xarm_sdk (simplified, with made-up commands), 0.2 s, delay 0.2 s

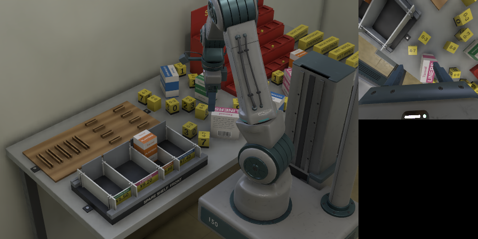R -115 -351 153, 1 -1 -100, -68 -73 0, 74. Base. Camera 965 611 1115, -57 -58 -58, -72 70 0
arm.set_servo_cartesian([-115.4, -351.0, 153.2, -179.8, -0.6, -42.9])
arm.set_gripper_position(574)
base.move(0.0, 0.0, 0.0)

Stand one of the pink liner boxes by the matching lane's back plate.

arm.set_servo_cartesian([-177.9, -338.0, 115.8, -179.6, -0.3, -53.6])
